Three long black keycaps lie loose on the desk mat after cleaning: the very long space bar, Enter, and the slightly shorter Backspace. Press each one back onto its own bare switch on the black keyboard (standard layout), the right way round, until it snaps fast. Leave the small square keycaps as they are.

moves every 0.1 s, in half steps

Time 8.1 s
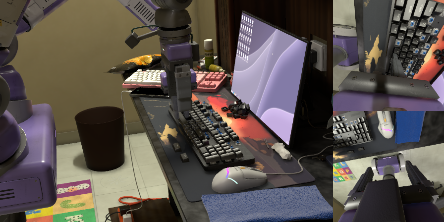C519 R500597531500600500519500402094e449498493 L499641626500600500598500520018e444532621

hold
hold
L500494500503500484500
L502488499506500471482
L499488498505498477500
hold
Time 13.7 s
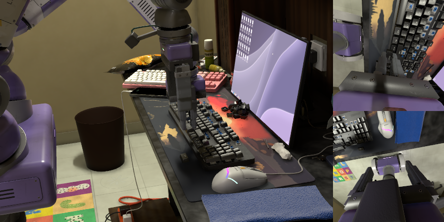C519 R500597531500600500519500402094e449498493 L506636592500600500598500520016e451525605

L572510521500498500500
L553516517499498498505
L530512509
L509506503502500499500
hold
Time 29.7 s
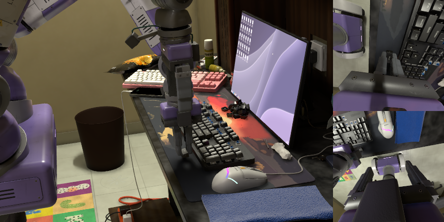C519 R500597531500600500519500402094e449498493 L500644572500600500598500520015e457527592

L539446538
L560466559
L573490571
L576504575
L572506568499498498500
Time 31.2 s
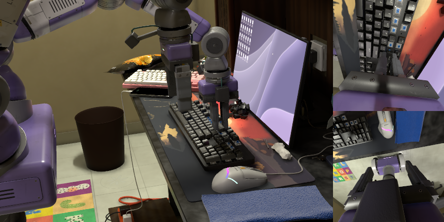C519 R500597531500600500519500402094e449498493 L525640597500600500598500520015e461542602

L501510502
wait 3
L499500498500500500510
L500500500500500500503
L500500500
hold
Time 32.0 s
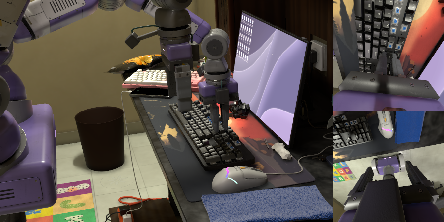C519 R500597531500600500519500402094e449498493 L525641597500600500598500520015e461543602

hold
hold
hold
hold
L500494500503500484500
L500488500507500470482
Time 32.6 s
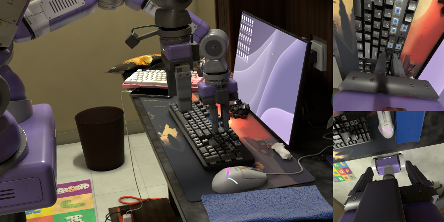C519 R500597531500600500519500402094e449498493 L525641597504600501598495520018e460541602

L500488500505500477500
hold
hold
L500502500
L499506498
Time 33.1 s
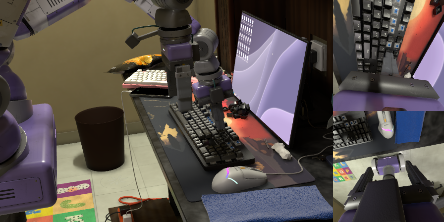C519 R500597531500600500519500402094e449498493 L525640597514599503597485520000e458535602

L499512498
L500516500
L501518502
L501518502
L501522502
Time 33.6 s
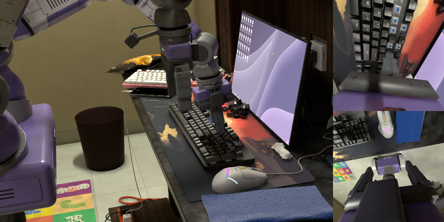C519 R499597531500600500519500402094e449498493 L525642596515599503597485520000e459537602

L501526502
L501530502
hold
hold
hold
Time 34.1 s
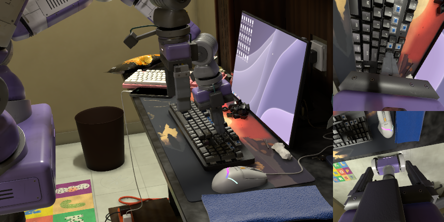C519 R499597531500600500519500402094e449498493 L525643596515599503597484520000e459538602

L499506503
L498480501499500503540
L494450500499500503540
L486426496500500500540
L466420492500500500540
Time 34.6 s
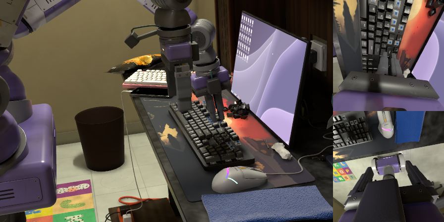C519 R499597531500600500519500402094e449498493 L523632596514599503597485520018e456531603

L451426490500500500540
L442440489500500500540
L442454489500500500540
L453466492500500500540
L468478493
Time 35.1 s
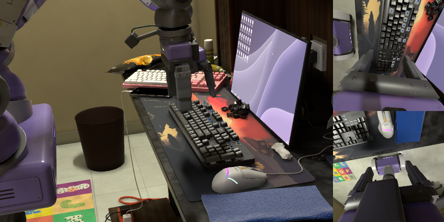C519 R500597531500600500519500402094e449498493 L509618593515599503597485520090e443514603

L484490497
hold
L500500500
L500500500
hold
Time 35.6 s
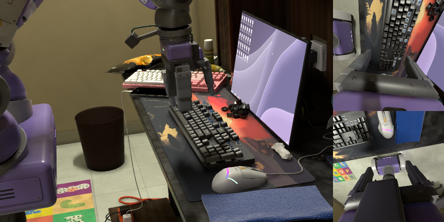C519 R500597531500600500519500402094e449498493 L508617593515599503597485520094e441513603

hold
hold
hold
hold
hold
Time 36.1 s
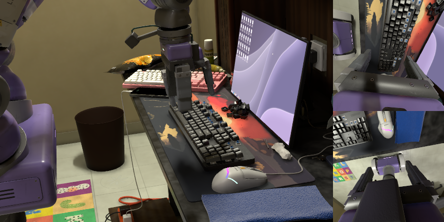C519 R500597531500600500519500402094e449498493 L508617593515599503597485520094e441513603

done
